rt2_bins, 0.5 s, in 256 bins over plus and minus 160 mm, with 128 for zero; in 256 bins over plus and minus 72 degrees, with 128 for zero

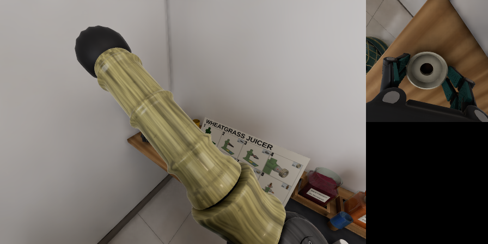R 819 -332 33, 0 0 -100, 65 -76 0, 85. Base. Head -39 34. Camera 119 -56 636, 64 -52 -56, -63 -78 0

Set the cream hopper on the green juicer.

0 128 128 141 128 128 128 86 128 128 128 128 128
